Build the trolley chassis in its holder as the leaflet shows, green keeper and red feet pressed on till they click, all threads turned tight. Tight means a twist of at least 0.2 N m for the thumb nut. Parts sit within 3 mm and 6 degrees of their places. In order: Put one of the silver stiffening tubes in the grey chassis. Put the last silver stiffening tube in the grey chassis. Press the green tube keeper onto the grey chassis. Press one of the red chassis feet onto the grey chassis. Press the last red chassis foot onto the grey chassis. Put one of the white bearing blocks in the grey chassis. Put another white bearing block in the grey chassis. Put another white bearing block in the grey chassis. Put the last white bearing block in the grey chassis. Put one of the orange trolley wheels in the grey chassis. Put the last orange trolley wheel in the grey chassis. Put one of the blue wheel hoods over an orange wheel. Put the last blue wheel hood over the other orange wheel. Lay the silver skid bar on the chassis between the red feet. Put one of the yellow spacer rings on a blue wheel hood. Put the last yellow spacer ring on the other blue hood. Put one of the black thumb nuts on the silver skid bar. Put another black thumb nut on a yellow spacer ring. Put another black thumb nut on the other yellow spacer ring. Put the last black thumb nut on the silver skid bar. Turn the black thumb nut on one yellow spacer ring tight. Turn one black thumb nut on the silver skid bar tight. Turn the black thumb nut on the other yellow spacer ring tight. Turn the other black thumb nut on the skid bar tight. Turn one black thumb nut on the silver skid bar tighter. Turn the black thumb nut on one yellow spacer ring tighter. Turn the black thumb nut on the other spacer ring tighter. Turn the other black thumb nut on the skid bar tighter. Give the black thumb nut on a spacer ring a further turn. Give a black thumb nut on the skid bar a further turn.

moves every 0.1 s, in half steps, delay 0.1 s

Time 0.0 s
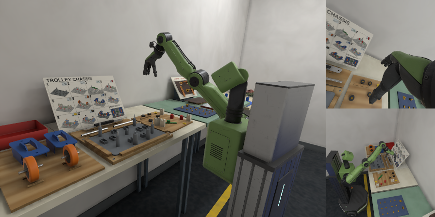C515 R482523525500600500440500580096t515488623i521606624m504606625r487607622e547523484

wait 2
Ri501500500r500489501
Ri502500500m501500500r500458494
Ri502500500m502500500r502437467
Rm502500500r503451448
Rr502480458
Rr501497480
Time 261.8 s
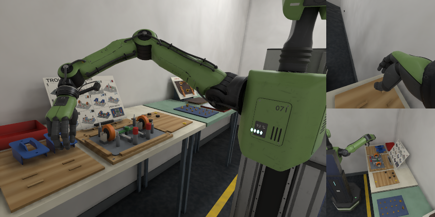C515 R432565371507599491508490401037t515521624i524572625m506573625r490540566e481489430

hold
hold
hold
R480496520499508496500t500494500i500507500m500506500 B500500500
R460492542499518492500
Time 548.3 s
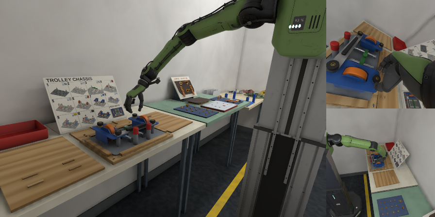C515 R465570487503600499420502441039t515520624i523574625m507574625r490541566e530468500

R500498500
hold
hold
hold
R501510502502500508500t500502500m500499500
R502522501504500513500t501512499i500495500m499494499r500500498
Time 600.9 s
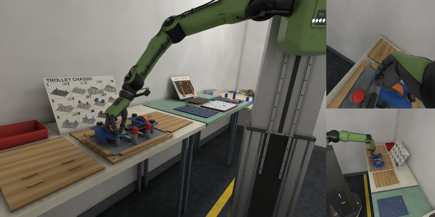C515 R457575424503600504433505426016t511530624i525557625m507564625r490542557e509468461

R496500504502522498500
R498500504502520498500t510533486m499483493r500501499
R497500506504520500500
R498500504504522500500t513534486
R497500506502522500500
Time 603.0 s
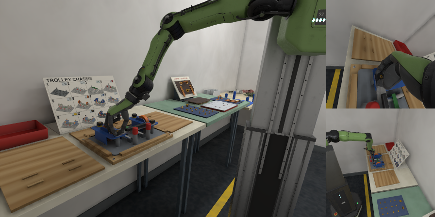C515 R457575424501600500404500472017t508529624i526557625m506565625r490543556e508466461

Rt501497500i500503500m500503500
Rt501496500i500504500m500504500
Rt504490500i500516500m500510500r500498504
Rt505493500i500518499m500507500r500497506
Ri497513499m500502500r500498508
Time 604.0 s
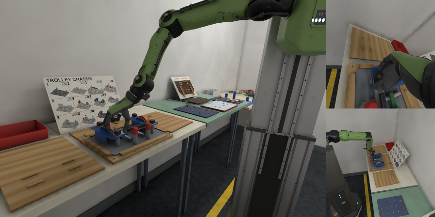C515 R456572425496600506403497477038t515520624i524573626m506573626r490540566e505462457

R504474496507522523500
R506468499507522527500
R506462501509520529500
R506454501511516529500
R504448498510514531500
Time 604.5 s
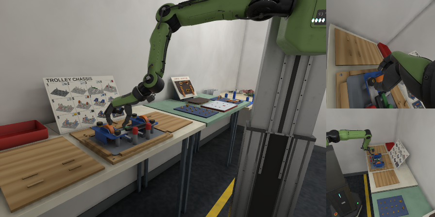C515 R457563425475595516403475494038t515520624i524573625m506573626r490540566e503459453

R504442496510512531500
R504442498510512531500
R504448500511510525500
R502460500510508519500
R502478500
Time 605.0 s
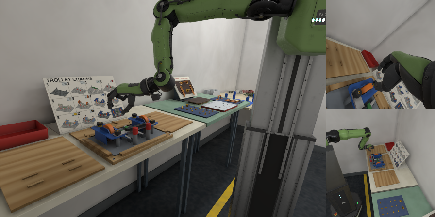C515 R457548425453584528413451499038t515520624i524573625m506573626r490540566e501457450

R500492500
hold
hold
R500488502505502507500t500499500i500501500m500501500
R497480506511504507500
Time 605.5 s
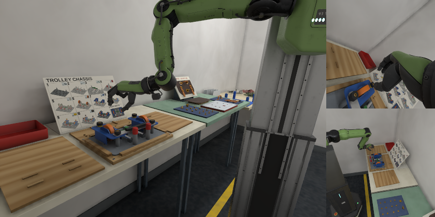C515 R457547425452582530414450499038t515520624i524573625m506573626r490540566e501457450

R491512511517494492500
R486550519519484472500
R486558515520478468500
R491546507515476474500
R496532502512480481500
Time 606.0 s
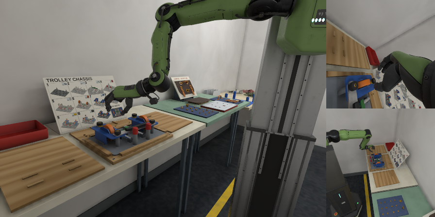C515 R454556429463585538407469479040t515519624i524574625m506574626r490540566e503459453

R498520498510486487500
R500510498505492493500
R502504500500496498500
hold
hold
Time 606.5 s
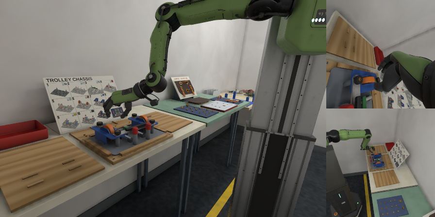C515 R454559429466586539407476471040t515519624i524574625m506574626r490540566e503459453

R500500500 B500500499
B500500490
B500500475
B500500457
R502500504 B500500444
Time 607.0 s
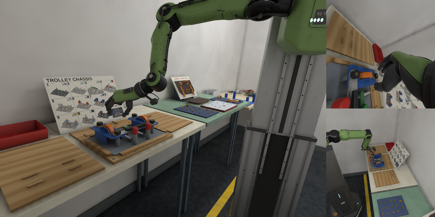C515 R455559440469586541405476478040t515519624i524574625m506574626r490540566e506459461

R502500506 B500500437
B500500436
B500500441
B500500452
B500500467
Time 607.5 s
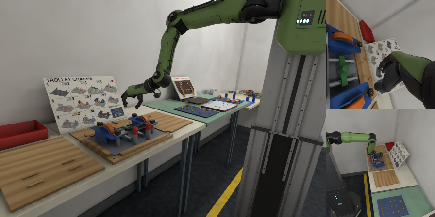C515 R465559478478586547403476500040t515519624i524574625m506574626r490540566e517458486

R499500496 B500500485
R499500494
hold
R500500498
hold
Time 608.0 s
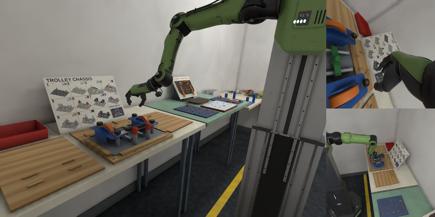C515 R466559482480586548403476502040t515519624i524574625m506574626r490540566e520459490

hold
R476512503489500498500
R450524506479500496500
R438524507476490491500
R438516505481478488500
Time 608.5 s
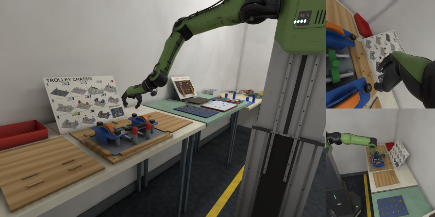C515 R458563483482592536402480502040t515519624i524574625m506574626r490540566e524463493

R447508501488468484500
R461504500492460481500
R476502503492458479500
R491500504489460478500
R506500507487462478500
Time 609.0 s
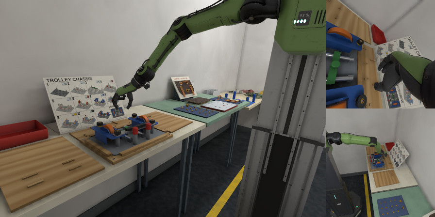C515 R449565484491597520406499465040t515519624i524574625m506574626r490540566e522462491

R519500510485464477500
R535500511483466477500
R548500513479468478500
R558502514478472482500
R558506514479478486500
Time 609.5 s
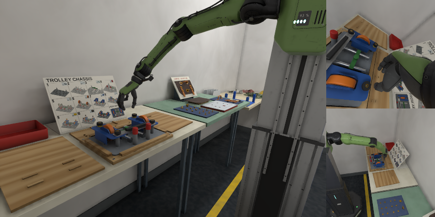C515 R460565486505600504420507440040t515519624i524574625m506574626r490540566e525464493

R540518508487492497500
R517528503497506507500
R504518497501508506500
R500506498
hold
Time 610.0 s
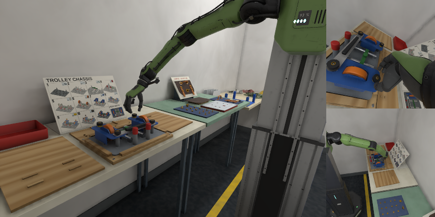C515 R465570487504600499420503440040t515519624i524574625m506574626r490540566e529469496

hold
hold
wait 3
R500498500
hold
hold
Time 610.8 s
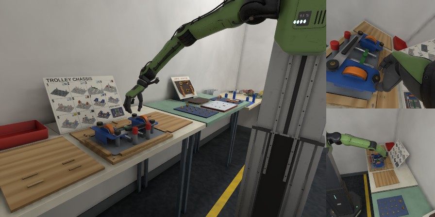C515 R465570487505600499420503440040t515519624i524574625m506574626r490540566e529469496

hold
R502512498502502508500t501503500i500499500m500498500
R501524496503502514500t501510498i500495499m500494498r500500499
R502526498502500512500t501503500i500498500m500498500r500500501
R502520500502500510500t501510498i499494499m500495498r500500498
R500512500t499497501i500500501m500501501r500500501
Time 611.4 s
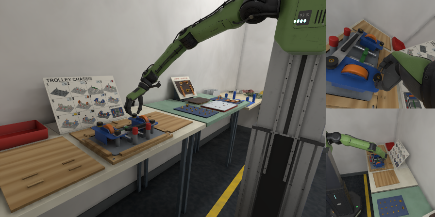C515 R465574487497600501420498440030t516525623i524571625m506571625r490540566e533474497

hold
Rt499494501r500500501
Rt500497501i500501500
Rt500499500
hold
Rt500505500i500494500m500495500
Rt500505500
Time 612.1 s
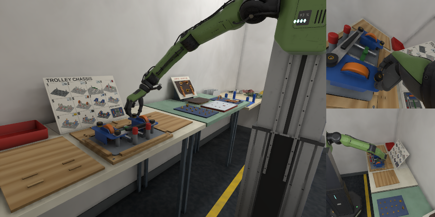C515 R465575487495600501420496441034t515522624i524571626m506571625r490540566e534475497

Rt500505500i500494500m500494500
Rt500505500i500493500m500495500
Rt500501500i500494500m500495500
Ri500498499m500499499
Rt501514496i499493497m500494497r500500499
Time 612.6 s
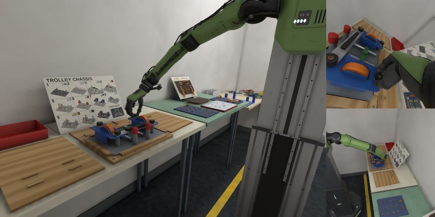C515 R465575487495600501420497440020t515527624i524562625m506563625r490540566e534475497

Rt503528490i498487495m499488494r500500497
Rt504536484i497482493m499483492
R500500500500506498500r500500497
R498500498499512496500i496481493r500500497
R498500498501514494500t503527490i497485495m500487495r500500497
R498500498501516494500t503526491m500488495r500500497
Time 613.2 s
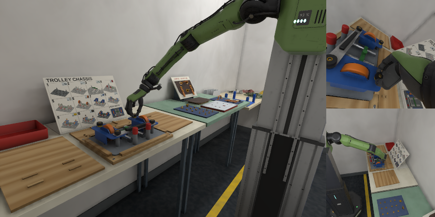C515 R465575487497600501416498445017t514530624i524562625m505562625r490540561e533474497

R498500500501518494500t504524491i498486495r500501497
R498500500501520496500t505529489i497486495m500487495
R498500500501520496500t506532487i496485494m500485494r500501498
R500498500501520496500t507535484i496483493m500484492r500501498
R498500502502520498500t509535484
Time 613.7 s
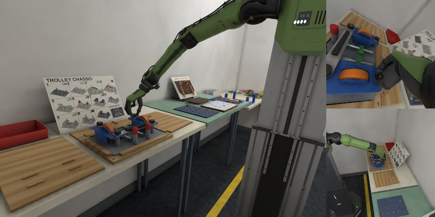C515 R465575487503600501407503462017t511529624i524561625m507562625r490542557e531470497

R498500502502520498500r500501499
R500498502502520498500m498484493
R500500500502520498500
R500500502502520500500t513535484m498483492
R500498502500520500500
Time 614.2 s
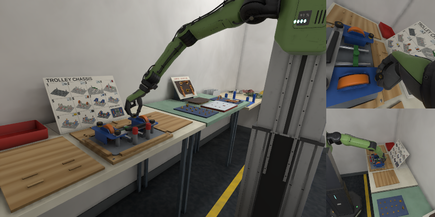C515 R465575486504600501402504479016t508530623i525559625m506563625r490543556e530468496

R499498504500522500500t516535484
R501500504500522502500
R501498504500522502500t518535484
R501498504500520502500
R501500504500520502500t520536483
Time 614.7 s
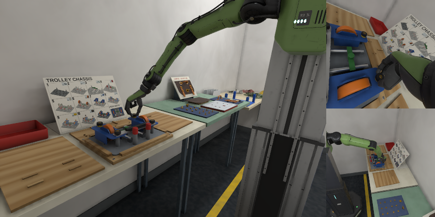C515 R464575487503600500400503496015t507530623i525559625m507562625r490543556e529467496

R502498502499520504500
R502498502499520504500t521536483i496483493
R502498500499518504500
R502498500498514502500t522535483m498483492
R502498500498512502500
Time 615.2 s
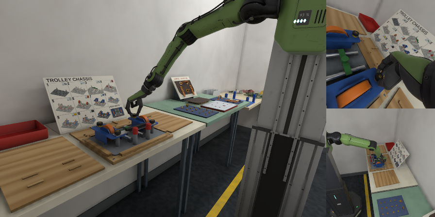C515 R465575487498600499401498513015t507531623i526559625m506562625r490543556e530467497

Ri495482492
R501498496i494479490m501488494
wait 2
Rt514526490i495482493m500491496
Rt506509498i498494498m499497499
Rt500499500i500501500m499501500
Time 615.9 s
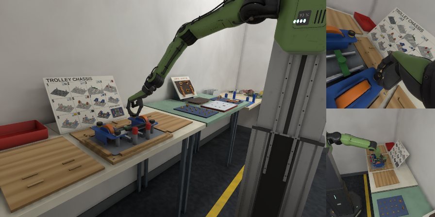C515 R465575488497600499401498516013t510532623i527561625m506559624r490543556e530467497

Rt500498500i499502500m500502500
Rt501497500i500503500m500503500
R501498494500494498500t502497500i500504500m500504500
R499500494503478493500t505493501i499508500m500510501r500499504
R499500494504460489500t506493501i498506500m501511501r500499505
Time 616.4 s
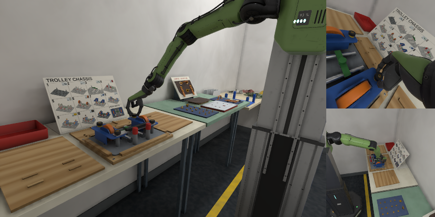C515 R465575487499600499401499512023t509527623i527566625m505564624r490542556e529467496

R497502496502442491500t505496501i498503500m501507501r500499506
R500500500501432496500i498501500m501501500r500499505
R502498502498434502500t501501500i499500500r500499505
R504498501498442509500
R504500501499454513500t500501500
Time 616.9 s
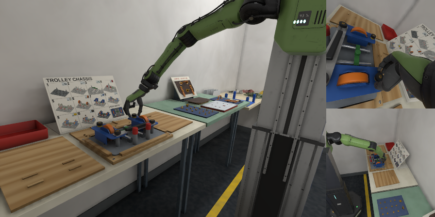C515 R464575487502600502409502458034t515522624i524571625m506571625r490540565e532472497

R504500499498468511500
R502500500499484506500
hold
hold
hold
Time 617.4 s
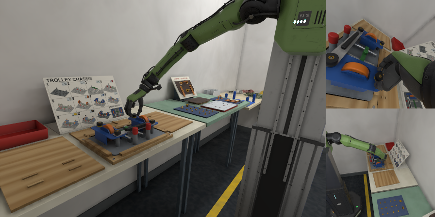C515 R465575487495600501420496441033t515523624i524571625m507571625r490540566e534475497

Rt500504500i500495500m500496500
hold
Rt500504500i500495500m500496500
Rt500503500i500495500m500496500
Rt500503500i500495500m500496500
Rt500504500i500499500m500496500
